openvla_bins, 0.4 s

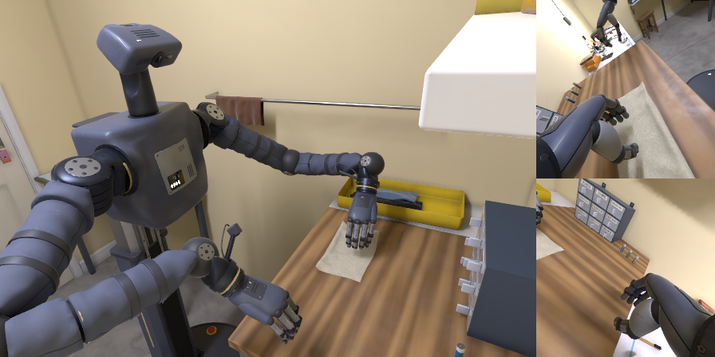R 23 294 657, 26 82 51, 91 -2 -42, 34, tips 15 23 124, 21 71 125, 4 71 125, -12 72 121, -28 74 109. L 252 174 942, 2 89 45, 38 -42 82, 49, tips 15 -15 124, 21 -79 125, 4 -79 125, -12 -79 121, -27 -82 109. Base. Camera 768, -8 -89 -44

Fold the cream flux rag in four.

128 128 128 128 128 128 90 128 128 128 128 128 128 128 128 128 128 128 128 128 128 128 126 135 129 130 141 134 131 128 128 128 128 128 128 128 128 128 128 128 128 128 128 128 128 128 128
